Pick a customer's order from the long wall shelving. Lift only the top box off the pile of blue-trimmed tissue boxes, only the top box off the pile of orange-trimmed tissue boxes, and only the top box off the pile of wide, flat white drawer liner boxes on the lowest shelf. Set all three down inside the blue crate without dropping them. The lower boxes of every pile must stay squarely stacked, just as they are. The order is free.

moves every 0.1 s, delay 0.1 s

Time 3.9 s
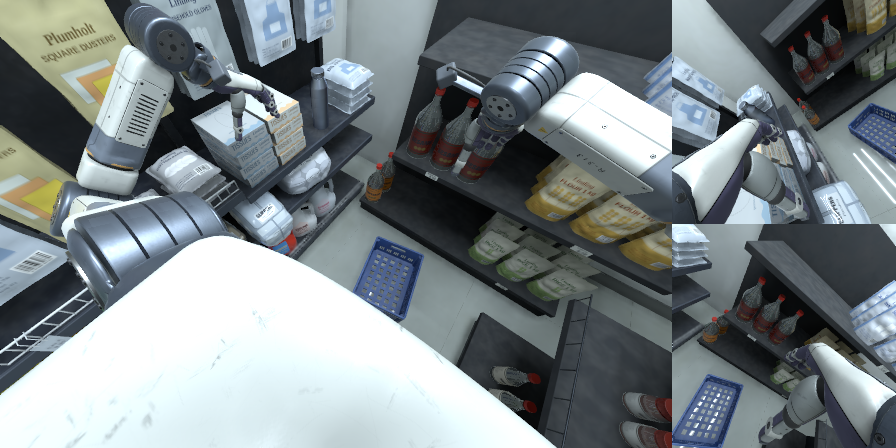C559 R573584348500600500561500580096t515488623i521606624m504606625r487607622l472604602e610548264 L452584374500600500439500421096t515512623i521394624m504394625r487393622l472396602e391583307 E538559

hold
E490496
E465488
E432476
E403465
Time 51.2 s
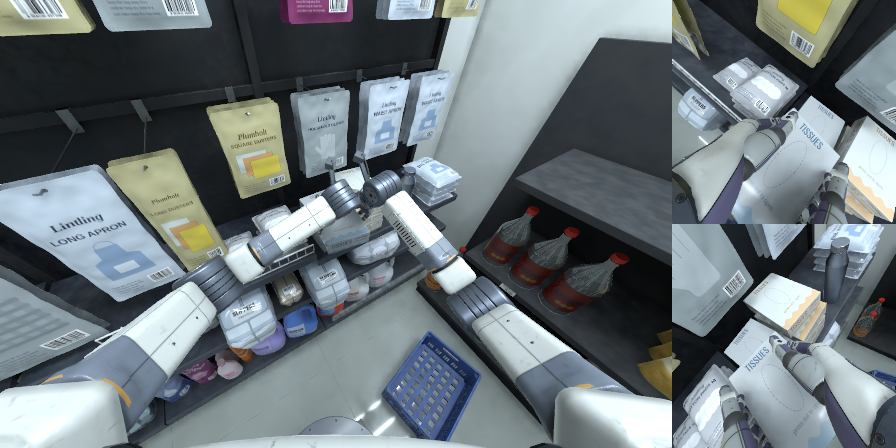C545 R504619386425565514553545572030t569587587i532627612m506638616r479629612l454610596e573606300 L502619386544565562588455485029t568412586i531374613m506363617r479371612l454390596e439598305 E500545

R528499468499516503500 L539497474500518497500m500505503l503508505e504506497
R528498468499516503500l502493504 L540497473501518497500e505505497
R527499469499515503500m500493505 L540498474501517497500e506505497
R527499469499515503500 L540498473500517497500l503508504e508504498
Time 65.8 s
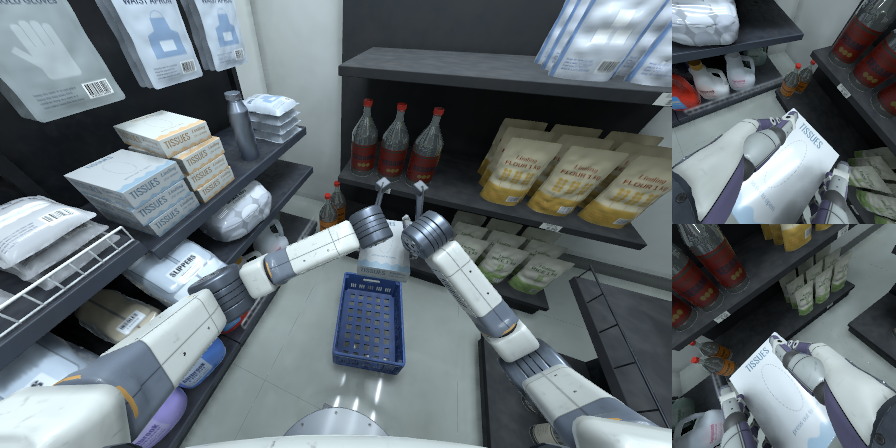C545 R539619360444565551583545534031t569587587i532628612m506638616r479630611l455609596e594617275 L536619361570565529567455441029t568412586i532374613m506363617r479370611l454391597e445600303 E500545

R493514500e496520502 L507513496e503520500
R493509500e496514501 L507508497e503514499
R493504500e497508499 L507503497e503508499
Ll503512507
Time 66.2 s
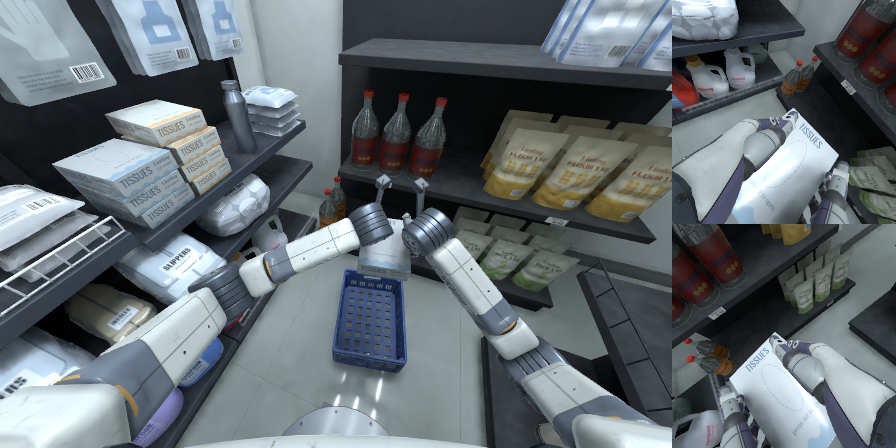C545 R538618360444565551583545534031t569587587i532628612m505638617r479630611l455609596e593618276 L535618361570565529567455441029t568412586i532374613m506363617r479371611l455391596e445600304 E500545

Rm501496503l502488507
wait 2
R494501499 L507501496m500502501
R494504499e497506498 L507503496e502506499
R494508500e497511499 L507507497l503512508e502510499
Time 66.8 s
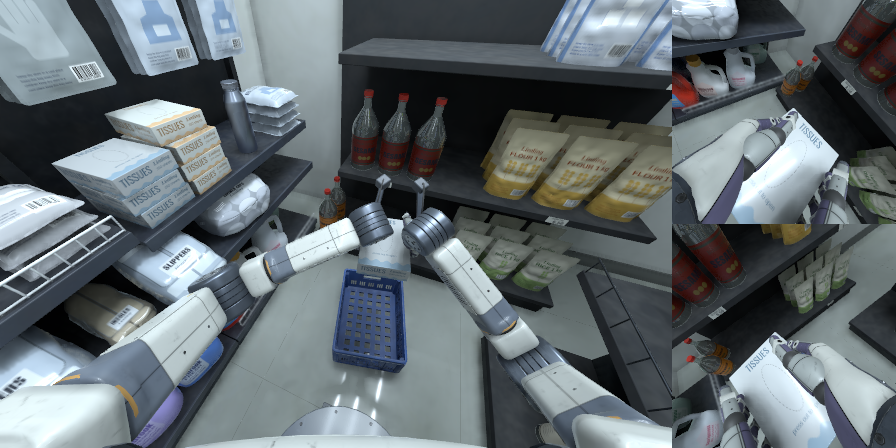C545 R538618360444565551583545534031t569587587i532628612m506638617r479630611l454609596e593618276 L535618361570565529567455441029t568412586i532374613m506362616r479370611l455391596e445601304 E500545

R494512500e497515499 L507511498e503514499
R493516500l503488507e497518499 L507516498e503518499
R493519500e497522499 L507519497e502522498
R493523500e497525498 L507523496e502525498
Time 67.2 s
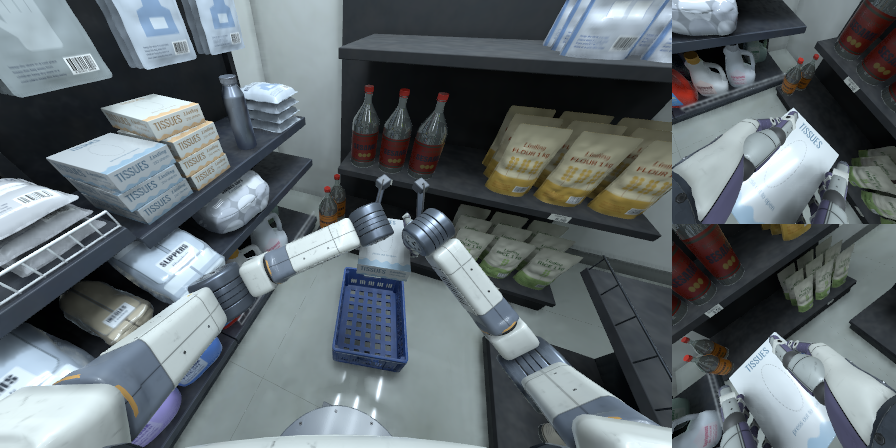C545 R538618360444565551583545534031t569587587i532628612m506638617r479630611l454609597e594618276 L536618361570565529567455441029t568412586i532374613m505362616r479370611l454390597e445601304 E500545

R494526500e497526496 L507525497m501503502l503513507e502527497
R494527499e497526496 L507526497e502526497
R494525499e497525497 L507523497r501501501l503514507e502526498
R493523500e497525498 L506522497r500500501e502525498
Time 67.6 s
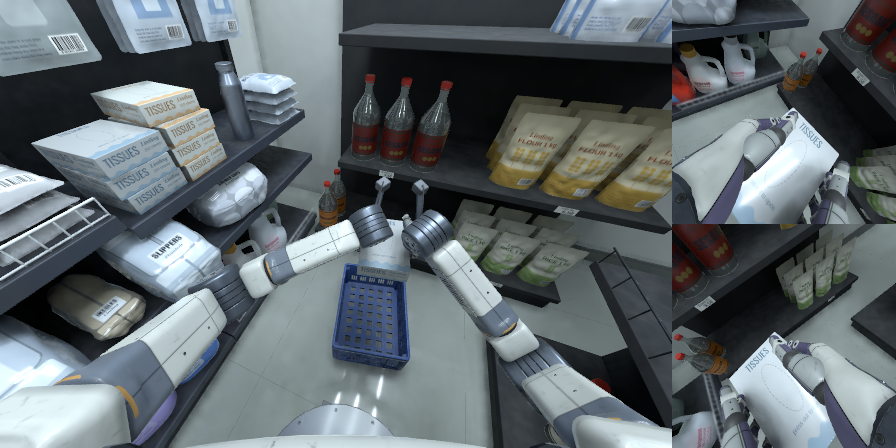C545 R539619360444565551583545534031t569587587i532628612m506638617r479630611l455609597e594619275 L536619361570565529566455441029t568412586i532374613m506362616r479370611l454391597e445601303 E500545

R493521500m500496502e497524500 L507520497e503524498
R493522499e497524500 L507521497m501502502e503525498
R493522499e497524499 L507521497r500501500l503512507e503524498
R493522500m500496502e496524499 L507521496e502524498
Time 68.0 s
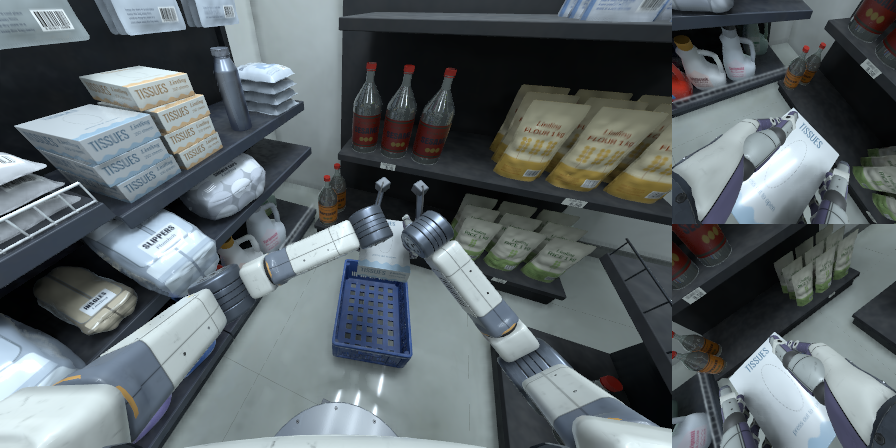C545 R539619360444565551583545534031t569587587i532628612m506637616r479630611l455609597e594618275 L536619361570565529567455441029t568412586i532374613m506363616r479370612l454391597e445601303 E500545

R493520500l502488507e496524499 L507520496e502523499
R494521500e497524499 L507521497e502524498
R493522499e497524499 L507521497e503524498
R493522500e497524499 L507521497m500503502l504513507e503524498
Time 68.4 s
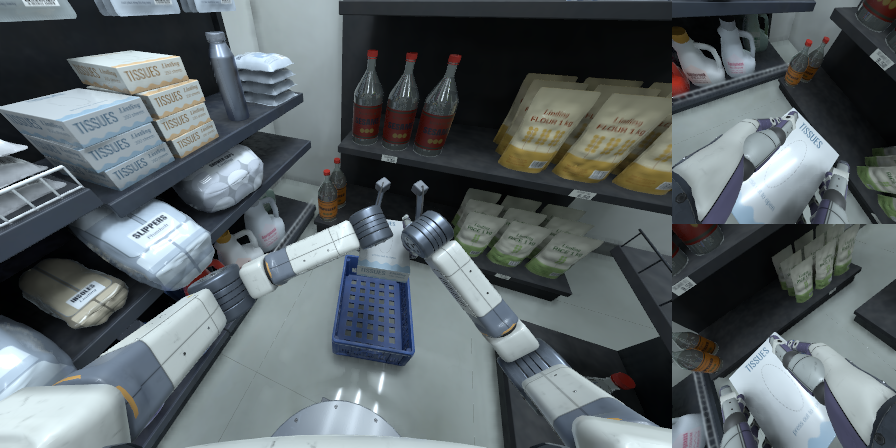C545 R539619360444565551583545534030t569587587i532629612m506637616r479630611l454609597e594619275 L536620361570565529566455440029t568412586i532374613m506362617r479370611l454391596e445601303 E500545

R493521500m501496503e497524499 L507520496e502524499
R494520500e497524500 L507520497e502524499
R494522499e497525499 L507522497e503525498
R493522499e497525499 L507521497e503525498
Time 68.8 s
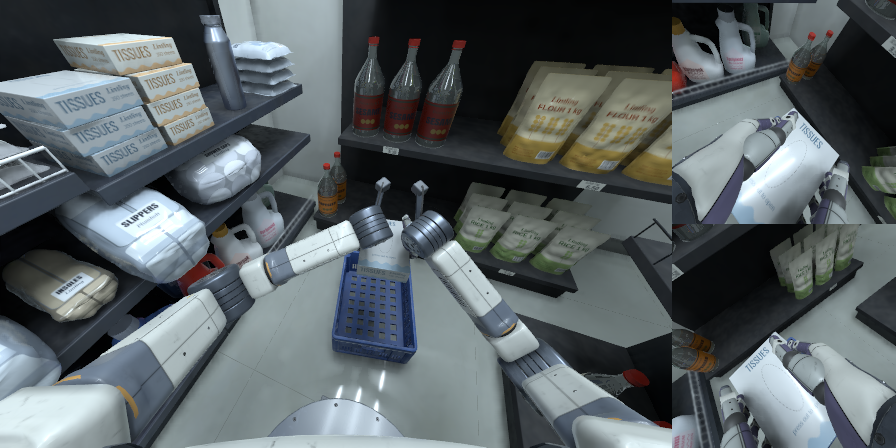C545 R539619360444565550583545534031t569587587i532629612m506638616r479630611l454609597e594618275 L536619361570565529567455440029t568412586i532374613m506363617r479371611l455391597e445601303 E500545

R493524500m501496504e497525498 L507522496m500502501l503512507e502525498
R493522500e497525499 L507521496e502524499
R493523500e497525498 L507522497e502525498
R493521499e497525499 L507521497e503524498
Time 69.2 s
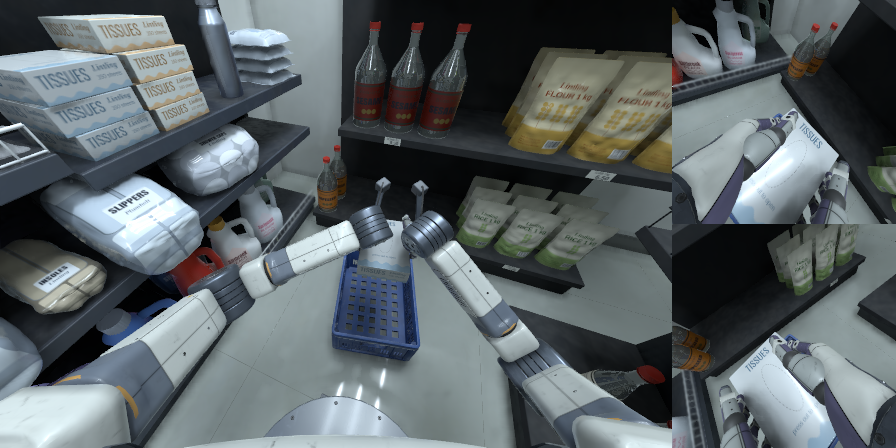C545 R539619360444565551583545534031t569587587i532629611m506638617r479630611l454609597e594618275 L536620361570565529567455440029t568412586i532374613m506362616r479370611l455391596e445601303 E500545

R493522499l503488507e497524499 L507521497e503524498
R494521500e497524499 L507520497e502524499
R494521500m501495502e497524499 L507520497l502513507e502524499
R494522500e497524499 L507521497e502524498
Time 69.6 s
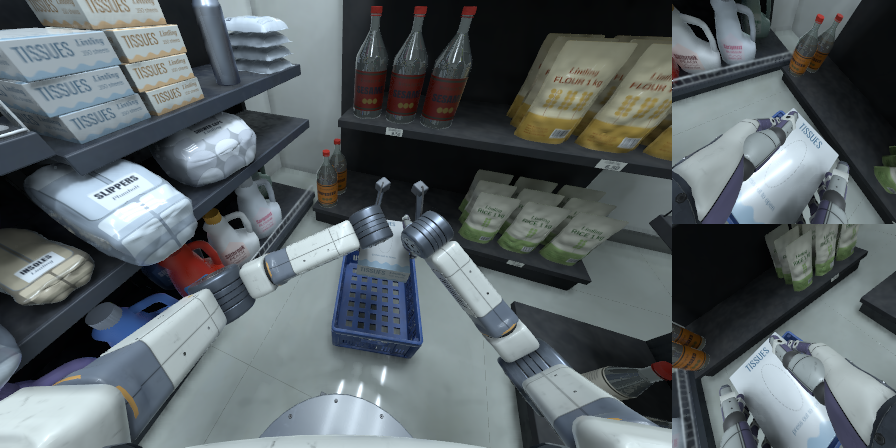C545 R538619360444565551583545534031t569587587i532629611m506638617r479630611l455609597e594619275 L536620361570565529567455441029t568412586i532374613m506362616r479370611l455391596e445601303 E500545

R493522499e497524499 L507521496e502524498
R493521500e497524499 L507521496e502524498
R493521500e496524500 L507520497e502524499
R493522500m500496503e497525499 L507521497e503525498
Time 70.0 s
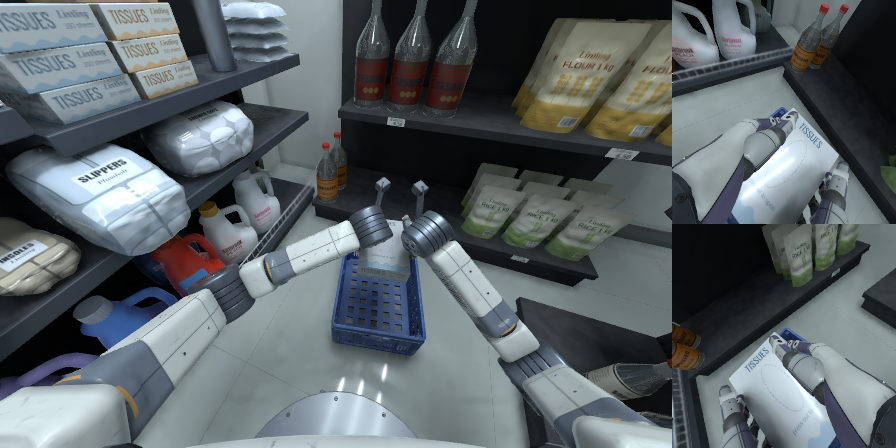C545 R539619360444565551583545534030t569587587i532629611m506637616r479630611l455609597e594618275 L536619361570565529567455440029t568412586i532374613m506362616r479370611l454391596e445601303 E500545

R493522499e497525499 L507521497m500503502e503525498
R493521499e497524499 L507521497l503513507e503524499
R493518500i500502498e497523501 L507518497e503522500
R493515500e496521502 L507514497l504513508e503520500
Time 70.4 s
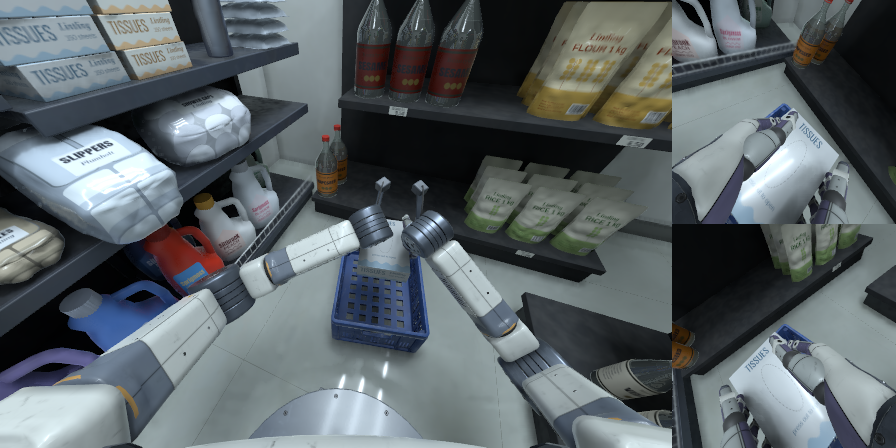C545 R539619360444565551583545534031t569587587i532629611m506637616r479630611l455609597e594618275 L536619361570565529567455440029t568412586i532374613m505363616r479370611l454391596e445601303 E500545

R493510500e496516501 L507509496e503515500
R493506500e497510500 L507505496e503510499
L507501497
Lm501503502
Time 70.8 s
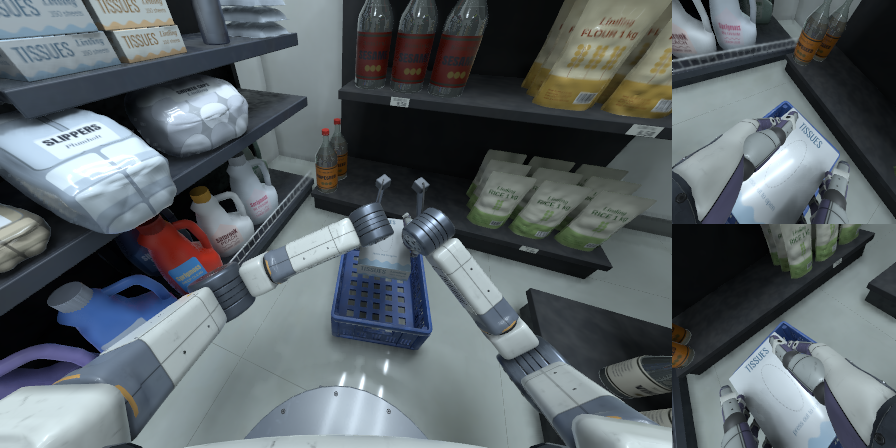C545 R538618360444565551583545534030t569587587i531627612m506637617r479630611l455609597e593618276 L535618361570565529567455441029t568412586i532374613m505362616r479370611l454391597e445601304 E500545

Rm500496502
R494500499 Ll504513507
hold
R494501500 L507500497
R496511502 L510510499m500502502
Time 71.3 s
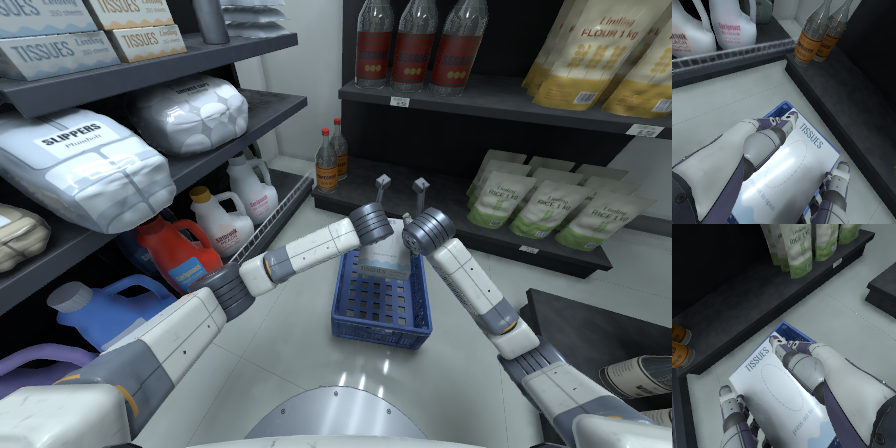C545 R539618360444565551583545534030t569587587i531627612m506637616r479630611l455609597e594618276 L535618361570565529567455441029t568412586i532374613m506363617r479371611l455391597e445601304 E500545

R499525505501499503500m499497503 L513524501499499497500
R502538507501498503500 L516538503l503512507
R504545508501498503500 L518544505500498496500e513513489
R503547507m500496503 L517546504500498496500e512513489
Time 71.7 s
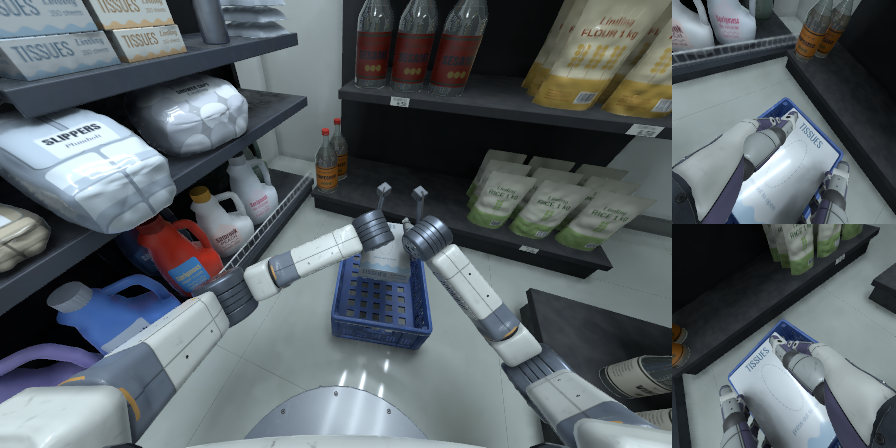C545 R540626362443565550582545535030t569587587i531627612m505638616r479630611l454609597e595619272 L537626362570566529567455441029t568412586i532374613m506362617r479371611l455391597e447603302 E500545

R500545504500499503500 L513544501m500503502l502513507e511513489
R496543502m501496503 L510542498e509514488
R494542500 L509541497e508512488
R493542499 L508541497m500502501e506506494
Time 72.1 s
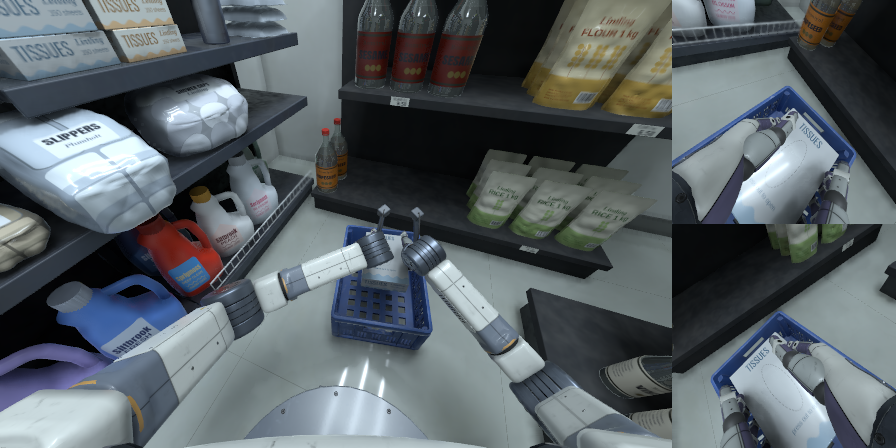C545 R543644364442566548581545536030t569587587i531627612m505638617r479630611l454609597e596622266 L540644365570565530568454442029t568412586i532374613m506362617r479371611l455391597e450608298 E500545

R493541499l502488506 L508540497l503512506e506503497
R493540500 L507539497e506500500
R493541500m501496502l502488506 L508539496e509501499
R493540500m501496502 L508538497e513504495
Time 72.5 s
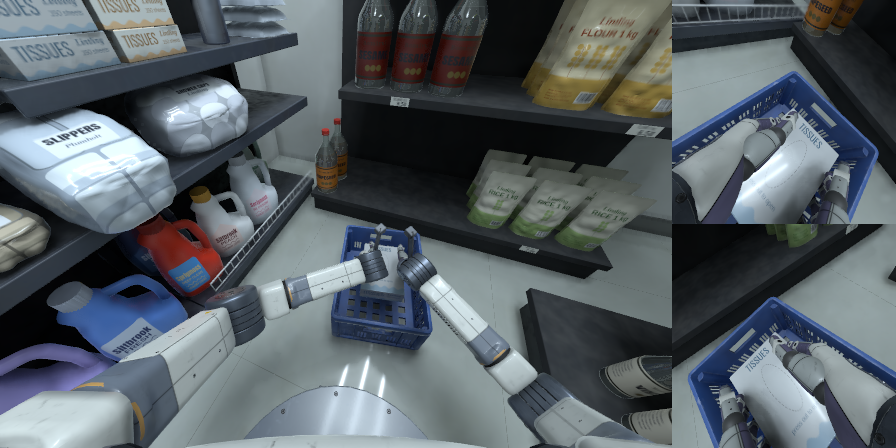C545 R543660364442566548581545536030t569587587i531627612m505638617r479630611l454608597e594625261 L540661365570565531568455442029t568412586i532374613m505363617r479371611l454392597e452609297 E500545

R492540499 L508539496e517508490
R492538499 L508537496l503511506e518508488
R492535499l502490506 L508534496e519507489
R493528500 L509527496e518506491
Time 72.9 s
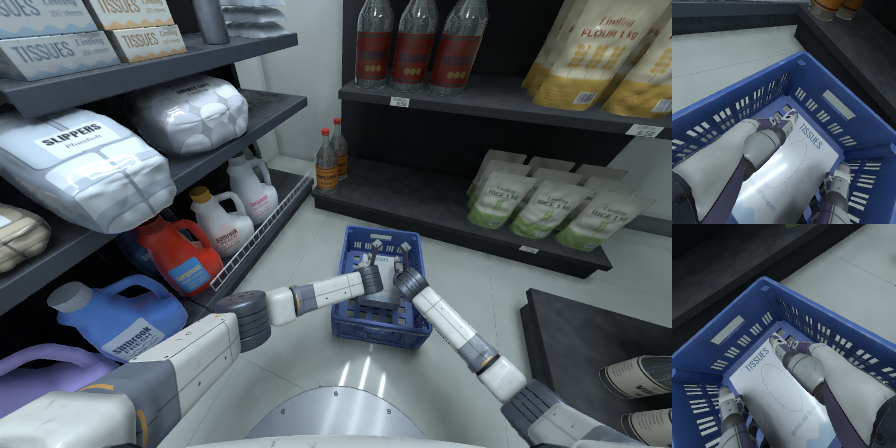C545 R543676364442566548581545536030t569587587i531627612m505637617r479630611l454608597e591627259 L540676365570565531568455442029t568412586i532374613m505363617r479371611l454392597e456611294 E500545

R493520500m501497502 L509519496
R493513501l502490506 L508513497l503510507
R492510501 L508510497m501501501
R492506501l502491505 L508506497
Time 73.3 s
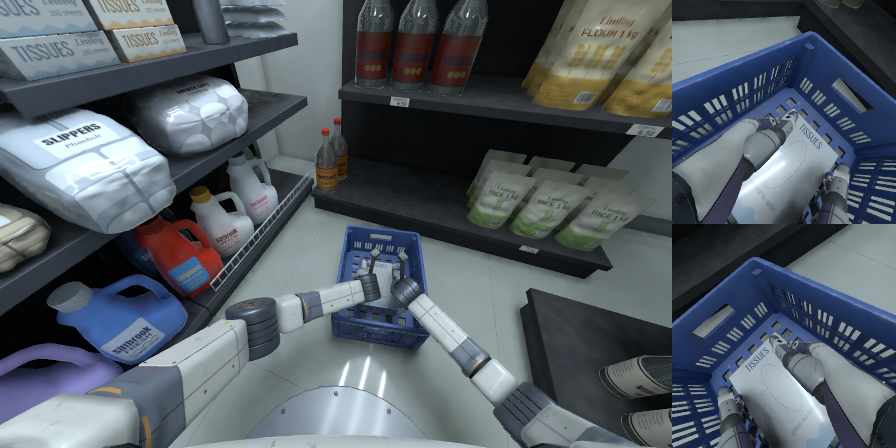C545 R543685364442565548581545536030t569587587i531627612m506637617r479630611l454608597e588628259 L540685365570565531568454442029t568412586i532374613m505363617r479371611l454391597e461612292 E500545

R493504500l502491505
R493503500501500504500m500498502 Ll502511506
Rl501492505 Li500500499
Li500497496l501511506
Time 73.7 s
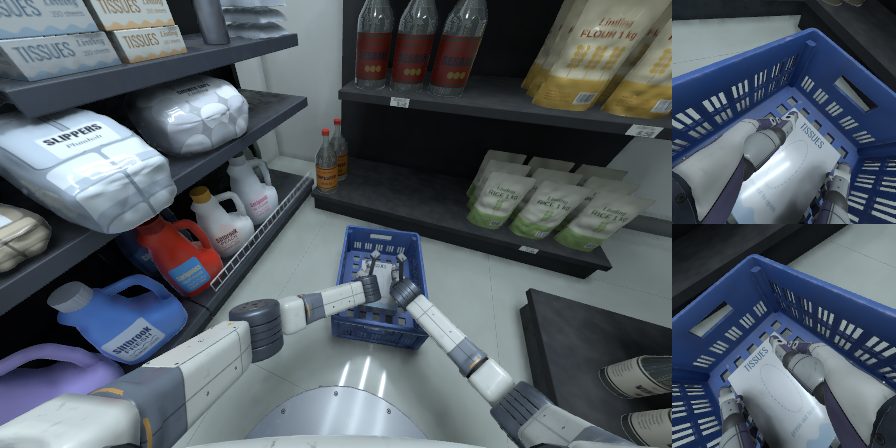C545 R543687364442566548582545536030t569587587i531627612m507637617r479630611l455608597e587628259 L540687365569566531568455442029t568412586i532374613m506363617r479371611l456391597e462613292 E500545

R494502500m499498501 L507501497i499499497l501510505
R499501499l501492505 L503500498i500494493m499501500l500510505
R503500499 L499499498i500496494
R508499498m499498501 L494498499i500497496m499500499
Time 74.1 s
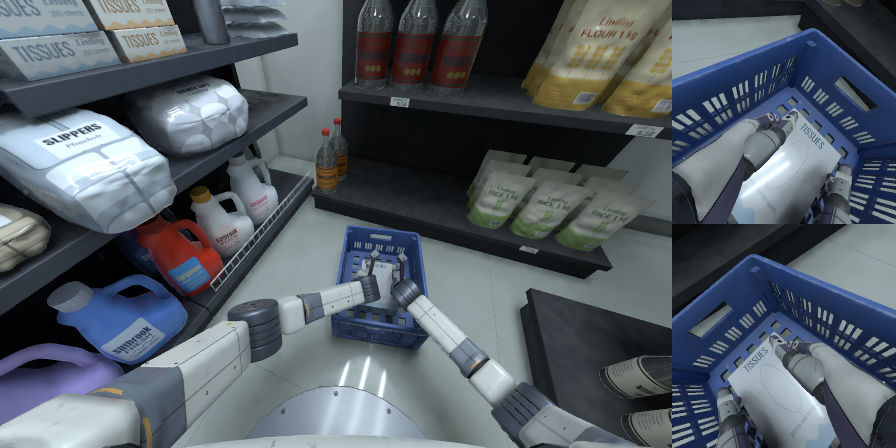C545 R544686364442565549581545536029t569587587i531627612m506636617r479630611l455607598e588628259 L539687365569565530568455442029t568412586i532372610m506364617r479371611l455393598e462613292 E500545

R509491498m500501499l500495502e513495496 L492490500i500500501m500499499l500507504
R506473498m500502499l500497501e516493498 L495473500l500503502
R502457500l499500499e517492500 L498457500i500501502m500499500l500499500e477492512
R501450500l499503498e515492502 L500450500l500497498e479489514
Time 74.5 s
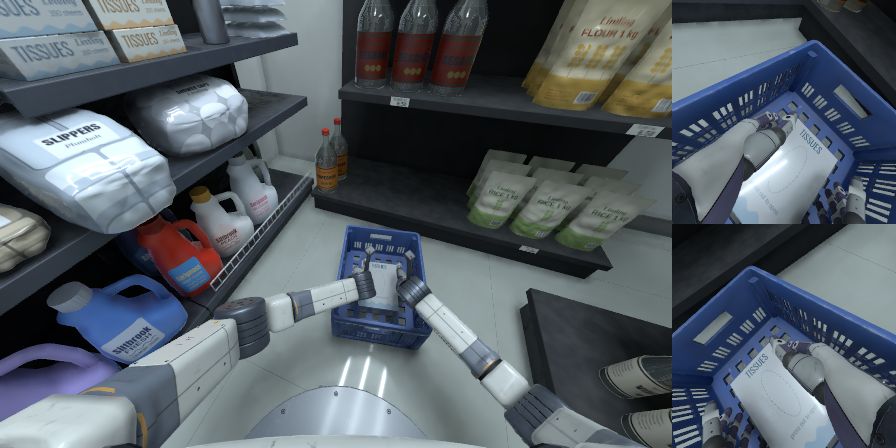C545 R547680363440563549580547537030t569587587i531627612m506637617r479630611l456602601e592627258 L537680365571563530567453442030t568412586i532370609m505363616r479371611l455400602e455613293 E500545

R500450500l499506497e514492504 L500451500i500501501l499493496e483488514
R500450500l500506497e512492506 L500451500l499493496e486487513
R500450501e510491509 L500451500500500500500e489486513
R501451501e509491511 L499451501l500498498e491486512
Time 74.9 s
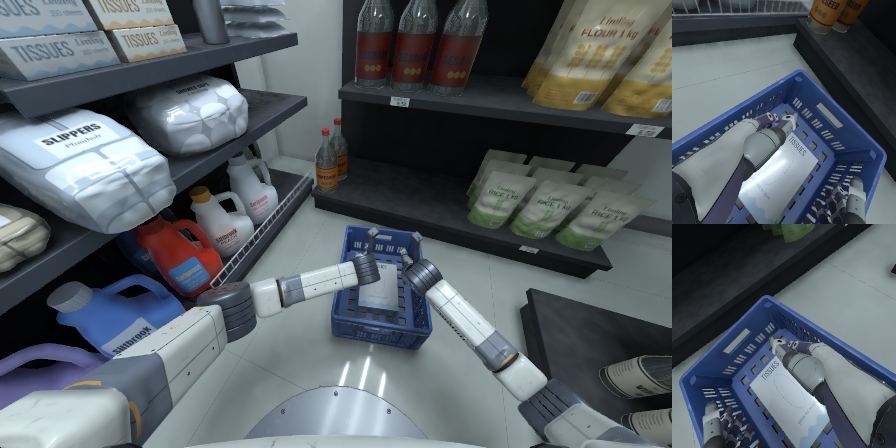C545 R547659363440563549580547536030t569587587i531627612m506637617r479630611l455608598e598624259 L537659365571563531567453443030t568412586i532371610m505363617r479371612l454392598e447608298 E500545

R502454505500498500500e509489515 L499453504500498500500e495485512
R504456513500495500500 L497456511500495500500e500484512
R507459521500492500500 L496459518500493500500l500499500e505483512
R510462528500489500500 L495462523500490500500e509483512
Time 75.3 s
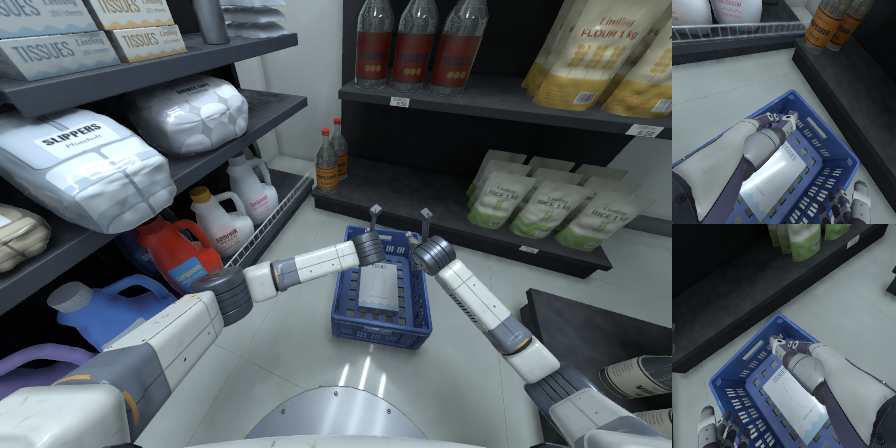C545 R548641366438563547579547540030t569587587i531627612m506637617r479630611l455609597e601619265 L536641367570563534569453446030t568412586i532372610m505363617r479371612l454391596e445602303 E500545

R512464534500488500500 L493464526500488500500e512482512
R513464537500487500500 L493464527500487500500e514481511
R512463537500487500500 L493464526500487500500e513476512
R512463538500487500500 L494464525500488500500e512468515
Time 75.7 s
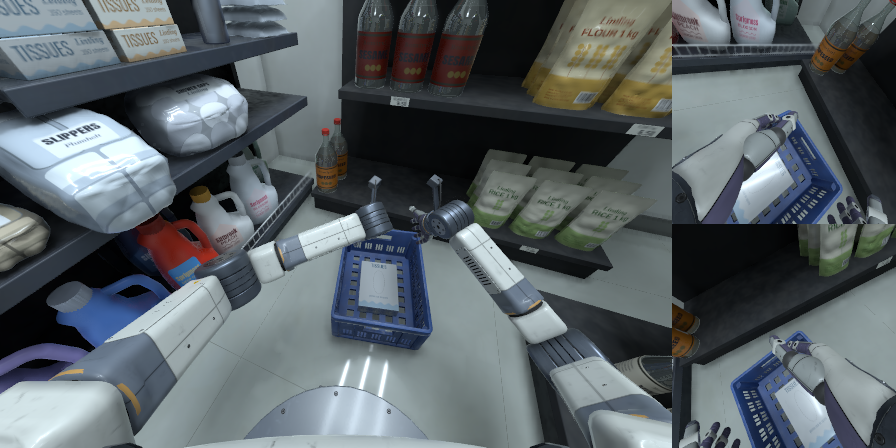C545 R552626379431563535571547552030t569587587i531627612m506637617r479630611l455609597e604610277 L533626378563563545577453458030t568412586i532372610m505363617r479371612l454391597e449595308 E500545

R511465537500488500500 L494466524500488500500e510462517
R509470533500490500500 L495470520500489500500e509464514
R506478525501493500500 L496478515500492500500e507471510
R503488513501496500500 L498487508500496500500e503485504
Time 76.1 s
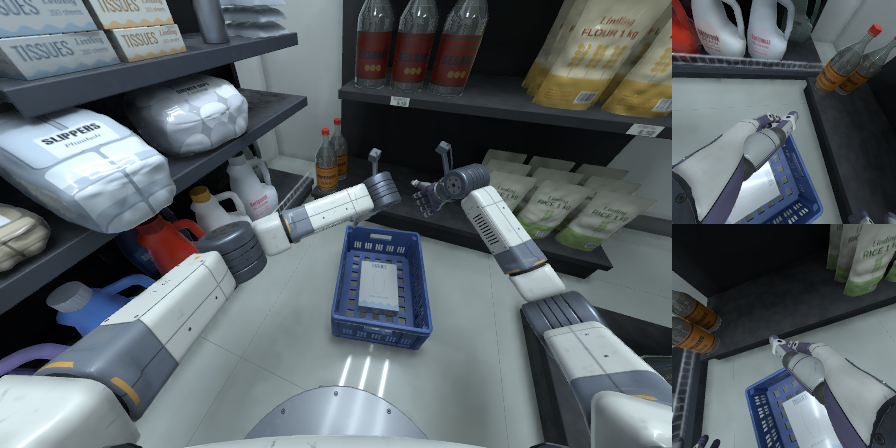C545 R555612393426563524561548563030t569587587i531627612m506637617r479630611l455609597e603600290 L530613387555563554583453471030t568412586i532372610m505363617r479371612l454391597e453581314 E500545

R501496504
hold
R500500500
hold
R500499500 L500499500
R500495500e499496500 L500496500e500495500
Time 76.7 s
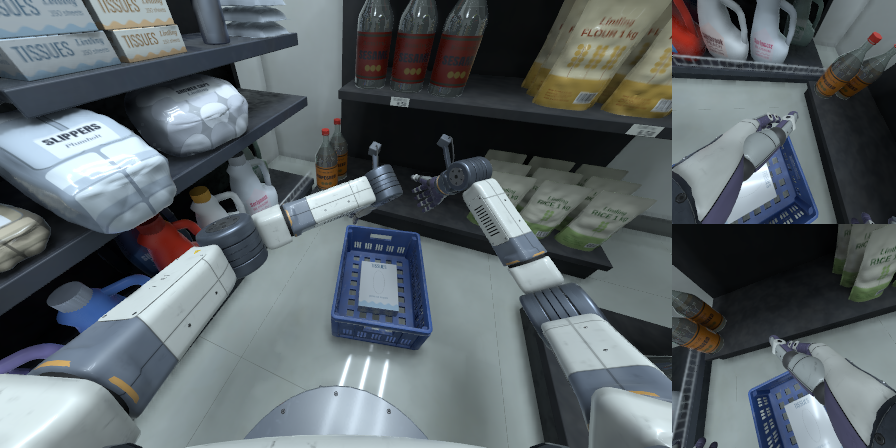C545 R556611395426563523560547565030t569587587i531627612m506637617r479630611l455609597e601597293 L530611388554563555584453472030t568412586i532372610m505363617r479371612l454391597e455577315 E500545

R500491500e499491500 L500491500e500490500
R500487500e499486500 L500486500e500486500
R500484500e500482500 L500483500e500483500
R500479500e500479500 L500480500e500479500
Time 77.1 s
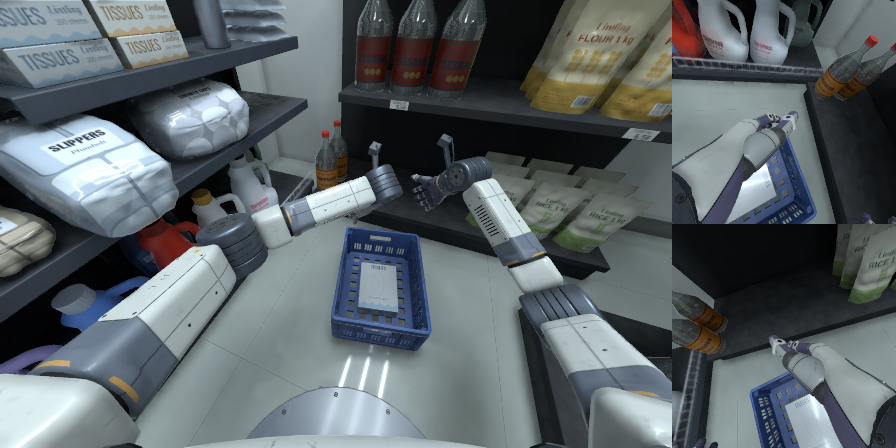C545 R556611395426563523560547564030t569587587i531627612m506637617r479630611l455609597e601598293 L530611389554563555584453472030t568412586i532372610m505363617r479371612l454391597e454577315 E500545

R500475500e500476501 L500476500e500476500
R500472500e500475502 L500472500e500475501
R500472500e500476502 L500472500e500476501
R500475500e500477501 L500475500e500478500
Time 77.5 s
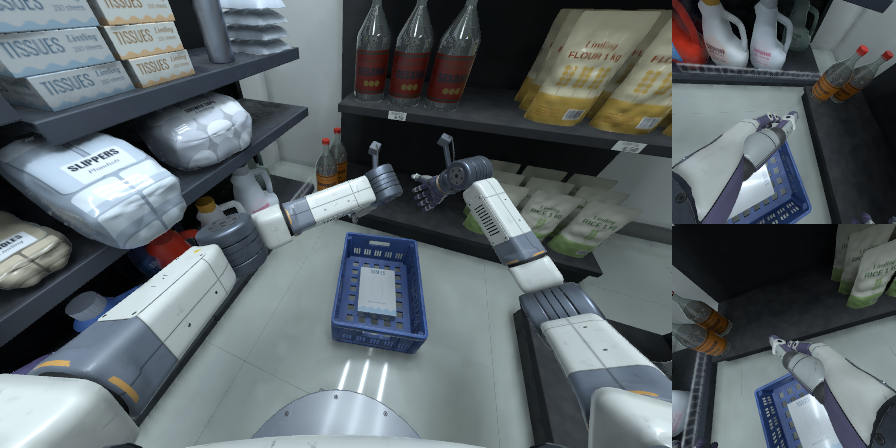C545 R556610395426563523560547564030t569587587i531627612m506637617r479630611l455609597e601597294 L530610389554563555584453472030t568412586i532372610m505363617r479371612l454391597e454577315 E500545

R500478500e500478500 L500478500e500478500
R500479500e500478500 L500479500e500478500
R500479500e500478500 L500478500e500478500
R500479500e500478500 L499479500e500478500
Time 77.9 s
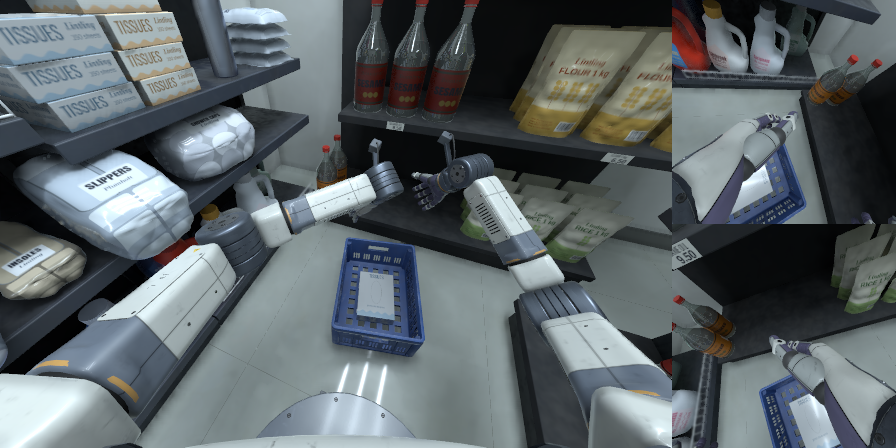C545 R556609395426563523560547564030t569587587i531627612m506637617r479630611l455609597e601597294 L530609389554563555584453472030t568412586i532372610m505363617r479371612l454391597e455576315 E500545

R500478500e500477500 L500478500e500478500
R500479500e500478500 L500479500e500478500
R500477500e500478501 L500477500e500478500
R500478500e500479500 L500478500e500478500
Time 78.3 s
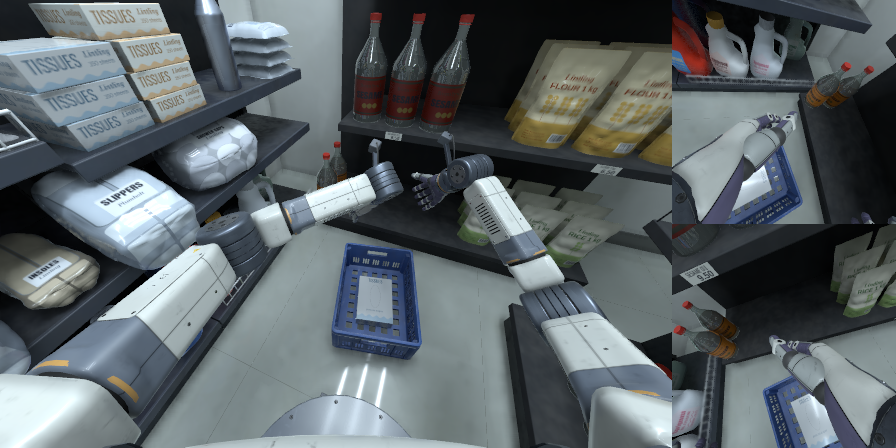C545 R556609395426563523560547564030t569587587i531627612m506637617r479630611l455609597e601597294 L530609389554563555584453472030t568412586i532372610m505363617r479371612l454391597e454577315 E500545

R500478500e500478500 L500478500e500478500
R500479500e500478500 L500479500e500478500
R500480500e500479500 L500480500e500479500
R500480500e500479500 L500480500e500479500
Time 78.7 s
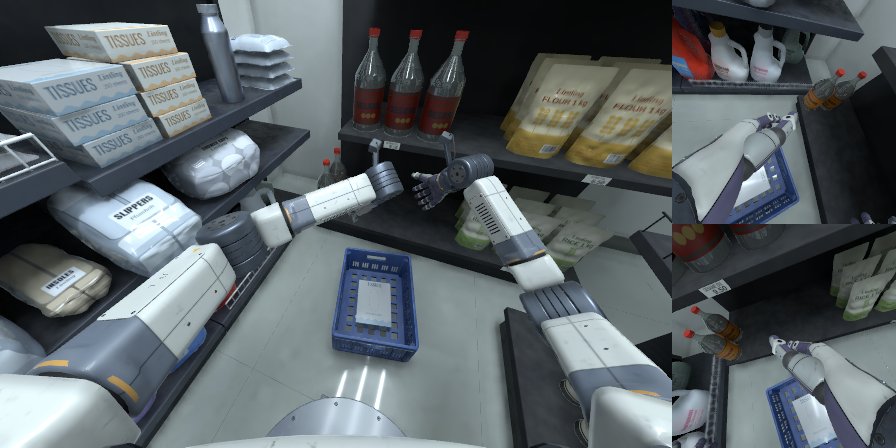C545 R556609395426563523560547564030t569587587i531627612m506637617r479630611l455609597e601597294 L530609389554563555584453472030t568412586i532372610m505363617r479371612l454391597e454576315 E500545

R500479500e500479500 L500479500e500479500
R500479500e500479500 L500479500e500479500
R500478500e500479500 L500478500e500479500
R500479500e500478500 L500479500e500479500
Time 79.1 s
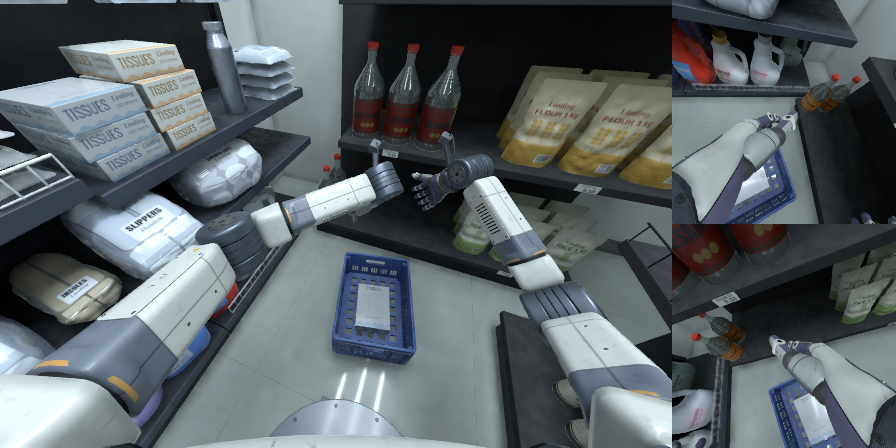C545 R556609395426563523560547564030t569587587i531627612m506637617r479630611l455609597e601597294 L530609389554563555584453472030t568412586i532372610m505363617r479371612l454391597e454576315 E500545

R500478500e500478500 L500478500e500478500
R500478500e500478500 L500478500e500478500
R500478500e500478500 L500478500e500478500
R500479500e500478500 L500479500e500478500
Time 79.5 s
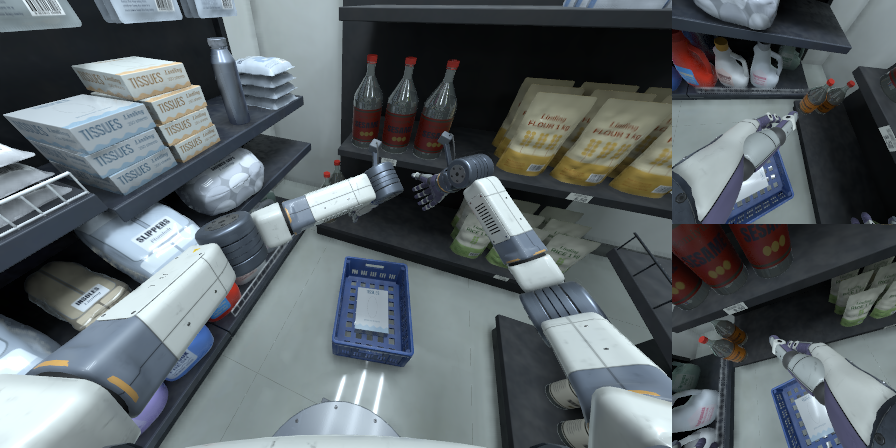C545 R556609395426563523560547564030t569587587i531627612m506637617r479630611l455609597e601597294 L530609389554563555584453472030t568412586i532372610m505363617r479371612l454391597e454576315 E500545

R500478500e500478500 L500478500e500478500
R501478500e500478500 L500478500e500478500
R500478500e500478500 L500478500e500478500
R500479500e500478500 L500479500e500479500
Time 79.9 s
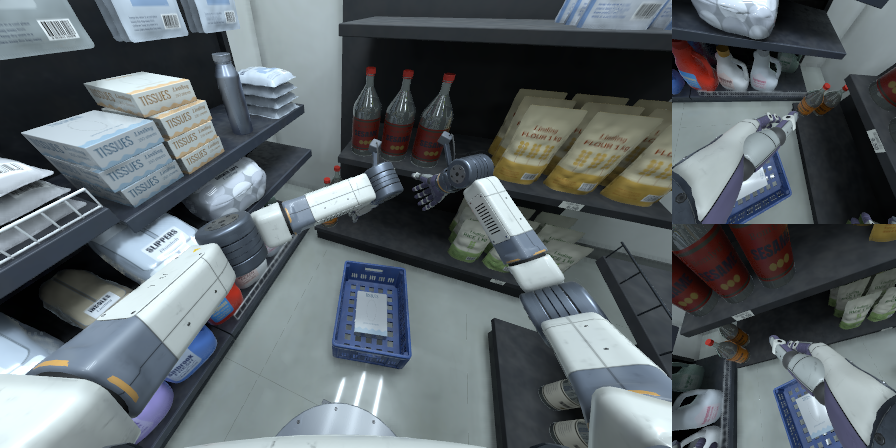C545 R556609395426563523560547564030t569587587i531627612m506637617r479630611l455609597e601597294 L530609389554563555584453472030t568412586i532372610m505363617r479371612l454391597e454576315 E500545

R500479500e500478500 L500479500e500479500
R500479500e499478500 L500479500e500479500
R500481500e499479499 L500481500e500479499
R500485500e499482499 L500485500e500481499
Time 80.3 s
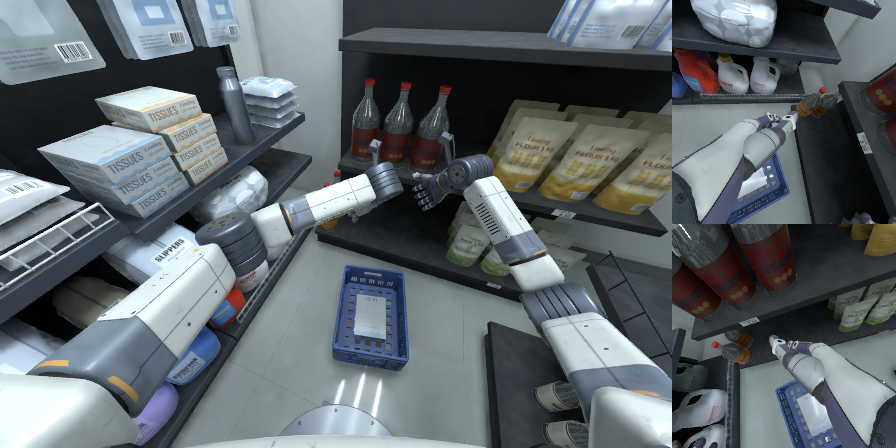C545 R556609395426563523560547564030t569587587i531627612m506637617r479630611l455609597e601597294 L530609389554563555584453472030t568412586i532372610m505363617r479371612l454391597e454577315 E500545

R500490500e500487499 L500490500e500487500
R500495500 L500494500
R500498500 L500498500
hold
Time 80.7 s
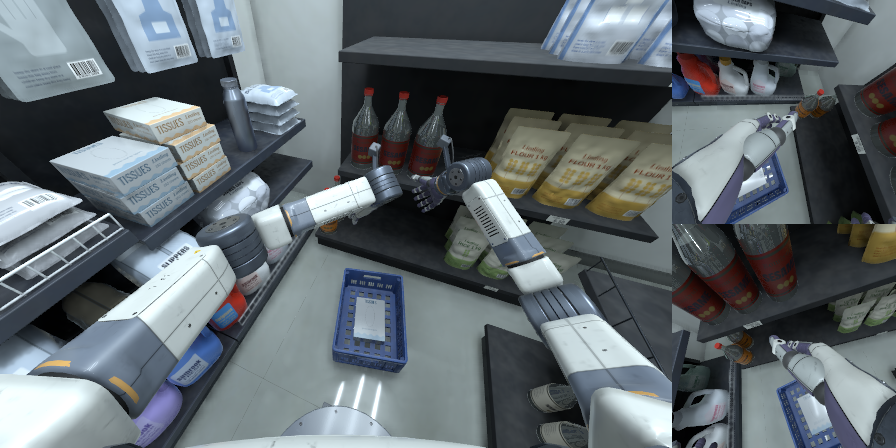C545 R556611395426563523560547564030t569587587i531627612m506637617r479630611l455609597e601598293 L530611389554563555584453472030t568412586i532372610m505363617r479371612l454391597e454577315 E500545

hold
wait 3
R500498500 L500498500
R500494500e500494500 L500494500e500494500
R500490500e500489500 L500490500e500489500
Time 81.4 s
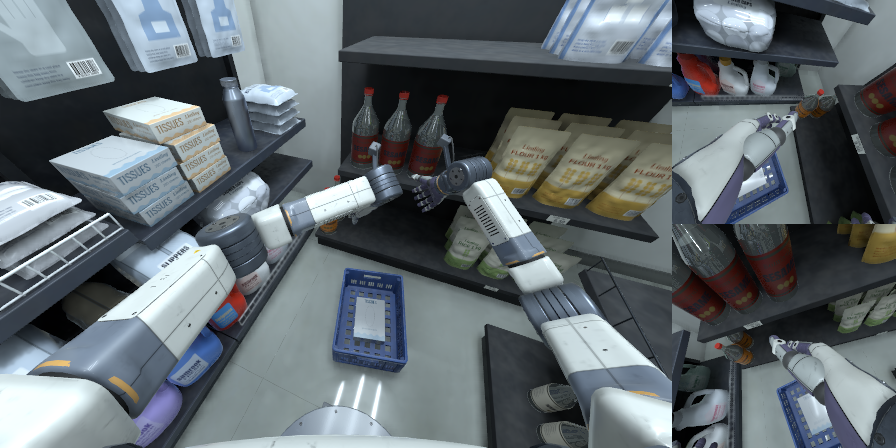C545 R556610395426563523560547564030t569587587i531627612m506637617r479630611l455609597e601597293 L530611388554563555584453472030t568412586i532372610m505363617r479371612l454391597e454577315 E500545

R500486500e500485500 L500486500e500485500
R500483500e500482500 L500483500e500482500
R500479500e500479500 L500479500e500479500
R500475500e500476501 L500474500e500476500
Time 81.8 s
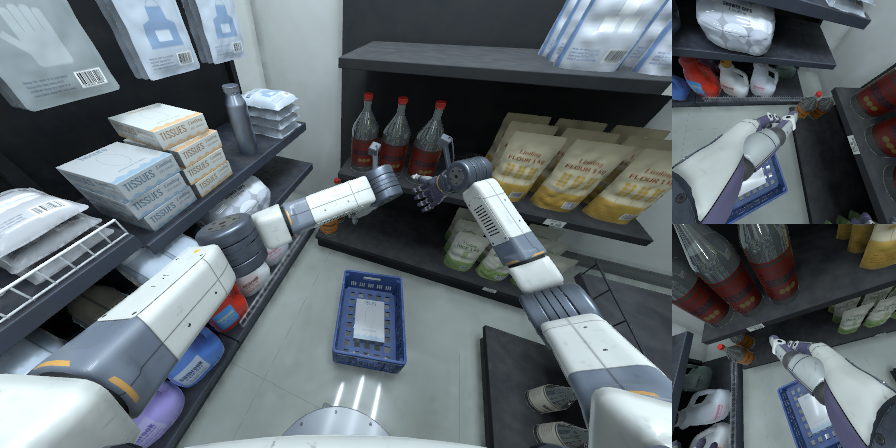C545 R556611395426563523560547564030t569587587i531627612m506637617r479630611l455609597e601597293 L530611388554563555584453472030t568412586i532372610m505363617r479371612l454391597e454577315 E500545

R500472499e500475502 L500471500e500475501
R500472500e500476502 L500473500e500476501
R500476500e500478501 L500477500e500478500
R500479500e499479500 L500479500e500479500
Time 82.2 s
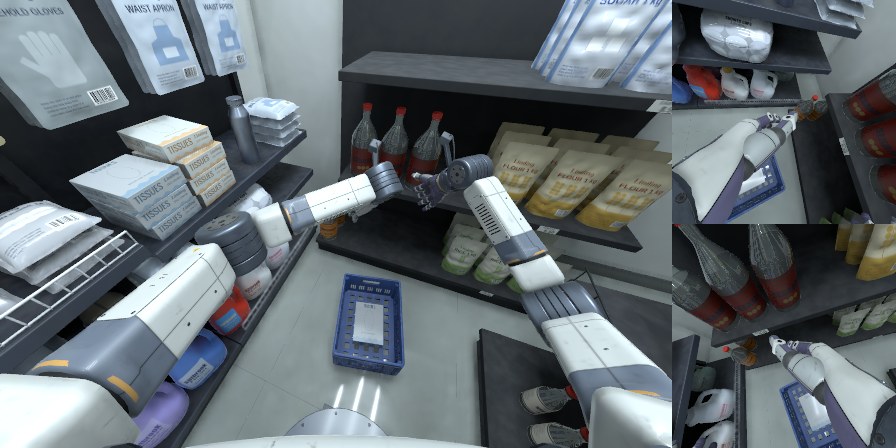C545 R556609395426563523560547564030t569587587i531627612m506637617r479630611l455609597e602597294 L530609389554563555584453472030t568412586i532372610m505363617r479371612l454391597e454576315 E500545

R500479500e499478500 L500478500e500478500
R500477500e500477500 L500477500e500478500
R500479500e500478500 L500479500e500479500
R500478500e500478500 L500479500e500478500
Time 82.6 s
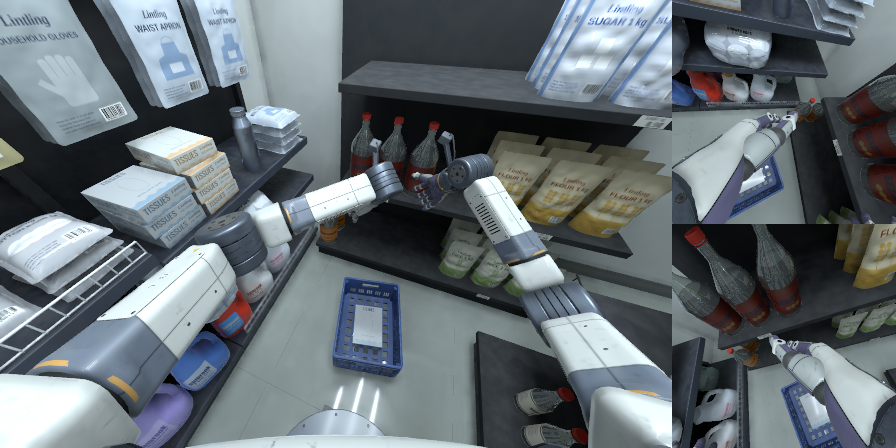C545 R556609395426563523560547564030t569587587i531627612m506637617r479630611l455609597e601597294 L530609389554563555584453472030t568412586i532372610m505363617r479371612l454391597e454577315 E500545

R500479500e500478500 L500479500e500478500
R500477500e500477501 L500476500e500477500
R500478500e500478500 L500477500e500478500
R500478500e500478500 L500478500e500478500
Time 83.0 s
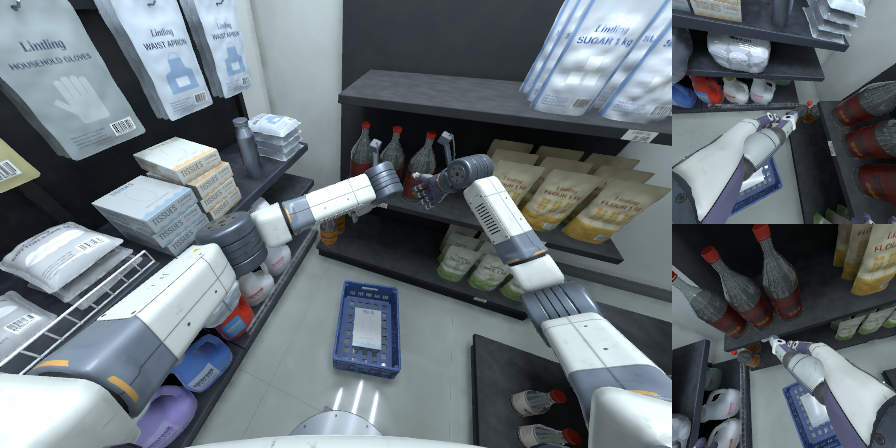C545 R556609395426563523560547564030t569587587i531627612m506637617r479630611l455609597e601597294 L530609389554563555584453472030t568412586i532372610m505363617r479371612l454391597e454577315 E500545

R500479500e500478500 L500480500e500479500
R500478500e500478500 L500478500e500478500
R500478500e500477500 L500478500e500477500
R500476500e500476500 L500476500e500476500
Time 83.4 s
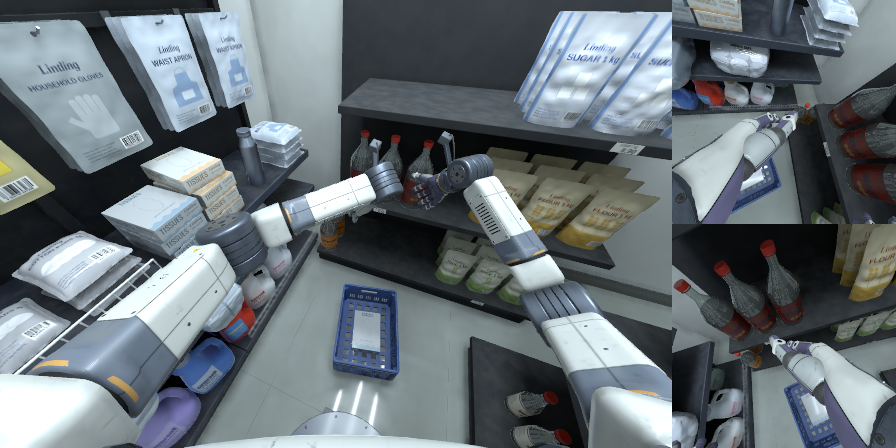C545 R556609395426563523560547564030t569587587i531627612m506637617r479630611l455609597e601597294 L530609389554563555584453472030t568412586i532372610m505363617r479371612l454391597e454577315 E500545

R500476500e500476500 L500476500e500476500
R500478500e500477500 L500478500e500477500
R500478500e500477500 L500478500e500478500
R500478500e500477500 L500478500e500478500
